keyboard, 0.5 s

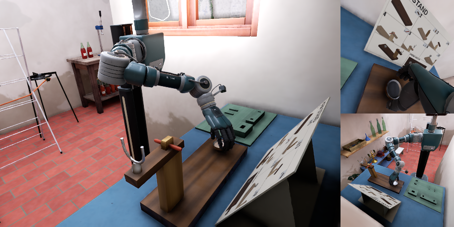R 165 451 687, 0 100 0, 54 0 -84, 72, tips 15 3 125, 21 90 125, 4 90 125, -12 90 122, -27 90 109. Camera 525, -3 42 91, 100 7 0

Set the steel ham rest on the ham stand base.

> a29 r73 w23 x1 thumb 0 1 0 little 0 1 0
